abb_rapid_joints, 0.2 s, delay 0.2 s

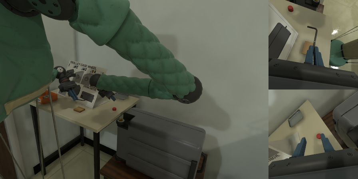R joints 47 39 -87 116 4 -83 -62, 676 -104 115, 70 -11 -70, -44 -85 -30, 46. L joints 7 22 -16 106 66 -95 111, 603 130 88, -15 -67 -73, -99 16 6, 5. Torso joints 856. Base. Camera -261 -534 559, 90 27 -35, 31 -95 7
T_ROB_R: MoveAbsJ [47.0,39.5,-86.5,116.4,3.6,-83.4,-61.8], vmax, fine, tool0;
T_ROB_R: g_MoveTo 45.8;
T_ROB_L: MoveAbsJ [6.6,21.5,-15.9,105.7,66.2,-95.2,110.9], vmax, fine, tool0;
T_ROB_L: g_MoveTo 4.5;
Set_torso [855.9];
Set_base [0.0,0.0,0.0];

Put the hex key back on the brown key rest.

T_ROB_R: MoveAbsJ [51.8,35.8,-89.4,108.6,14.8,-85.7,-73.9], vmax, fine, tool0;
T_ROB_L: MoveAbsJ [6.3,24.4,-17.5,104.2,62.4,-93.3,104.6], vmax, fine, tool0;
T_ROB_L: g_MoveTo 0.0;
